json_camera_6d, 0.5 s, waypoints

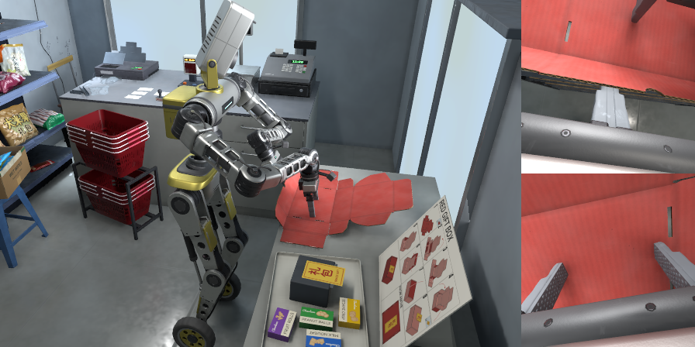R 204 122 1670, 17 88 45, -21 48 -85, 110. L 97 33 1759, 54 81 24, -27 44 -86, 0. Base. Camera 1801, 1 -87 -49
{"right": {"position": [0.204, 0.122, 1.670], "rotation": [0.964, -0.047, -0.263, -0.209, 0.479, -0.853], "gripper": 0.110}, "left": {"position": [0.097, 0.033, 1.759], "rotation": [0.796, -0.398, -0.456, -0.271, 0.439, -0.857], "gripper": 0.000}, "base": [0.000, 0.000, 0.000]}

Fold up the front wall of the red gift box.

{"right": {"position": [0.202, 0.135, 1.678], "rotation": [0.966, -0.042, -0.255, -0.205, 0.477, -0.855], "gripper": 0.110}, "left": {"position": [0.162, 0.045, 1.751], "rotation": [0.810, -0.379, -0.448, -0.351, 0.300, -0.887], "gripper": 0.000}, "base": [0.000, 0.000, 0.000]}
